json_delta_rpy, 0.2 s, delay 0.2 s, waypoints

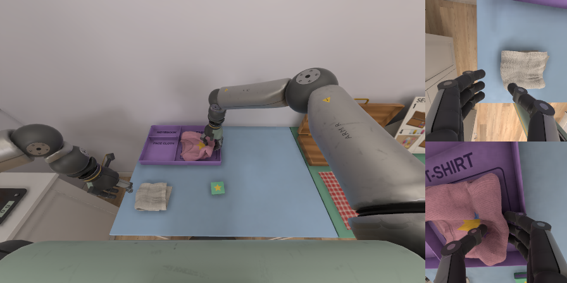R 597 9 825, 0 12 -99, -18 -98 -12, 31, tips 0 -25 145, 23 23 147, 0 23 146, -23 23 146. L 326 359 885, 0 -9 -100, -1 -100 9, 41, tips 0 30 145, 23 -28 147, 0 -28 146, -23 -28 146. Base. Head 0 52. Camera 130 2 1444, 62 0 -79, 0 -100 0

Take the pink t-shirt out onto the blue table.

{"right": {"position": {"x": 1.1, "y": 0.0, "z": 1.1}, "rotation": {"roll": 0.2, "pitch": -0.2, "yaw": 1.6}, "thumb": {"thumb_x": 0.0, "thumb_y": 0.2, "thumb_z": 0.2}, "index": {"index_x": 0.0, "index_y": 1.0, "index_z": 0.2}, "middle": {"middle_x": 0.0, "middle_y": 0.0, "middle_z": -0.1}, "ring": {"ring_x": 0.0, "ring_y": 0.0, "ring_z": -0.1}}, "left": {"position": {"x": -0.4, "y": -0.7, "z": 0.6}, "rotation": {"roll": 0.1, "pitch": 0.0, "yaw": 0.0}, "thumb": {"thumb_x": 0.0, "thumb_y": 0.2, "thumb_z": 0.1}, "index": {"index_x": 0.0, "index_y": -0.1, "index_z": -0.1}, "middle": {"middle_x": 0.0, "middle_y": -0.2, "middle_z": 0.1}, "ring": {"ring_x": 0.0, "ring_y": -0.1, "ring_z": -0.1}}, "base": {"forward": 0.1, "left": -0.1, "turn_left": 0.0}}
